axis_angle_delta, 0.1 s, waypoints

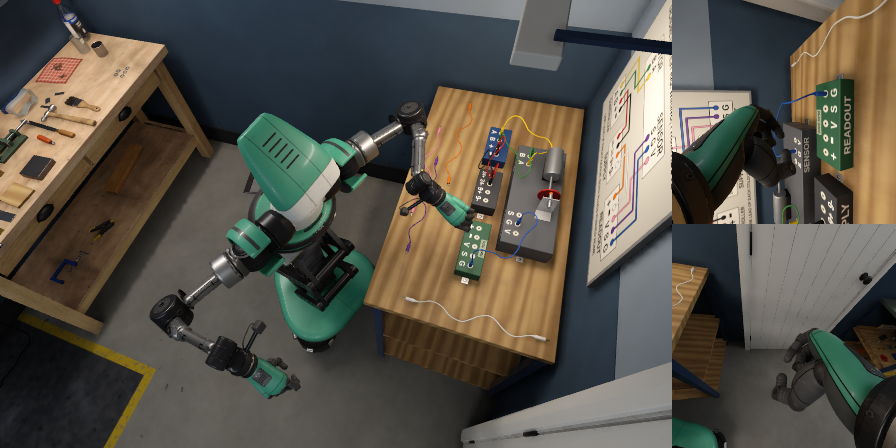R 415 -396 231, 0 35 -94, 100 -8 -3, 10, tips 18 29 107, 17 65 108, 6 44 74, -10 40 66, -22 39 59. L 504 315 181, 25 61 -75, -93 37 -1, 9, tips 17 -30 107, 18 -64 108, 6 -43 75, -10 -40 66, -22 -39 60. Base. Camera 729 -372 1347, -40 31 -86, 74 66 -11

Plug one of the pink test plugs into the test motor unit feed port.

right position: 0.0 0.2 0.1; rotation: -0.80 -0.37 -0.47 0.3; gripper: 1.1; thumb: 0.0 0.0 0.1; index: 0.0 0.0 0.0; middle: 0.0 0.0 0.0; ring: 0.0 0.0 -0.1; little: 0.1 0.0 0.0
left position: 0.0 0.2 -0.1; rotation: -0.16 -0.91 -0.38 0.2; gripper: 0.9; thumb: 0.0 0.0 0.0; index: 0.0 0.0 0.0; middle: 0.0 0.0 0.0; ring: 0.0 0.0 -0.1; little: 0.1 0.0 0.0
base: -0.3 3.6 7.6
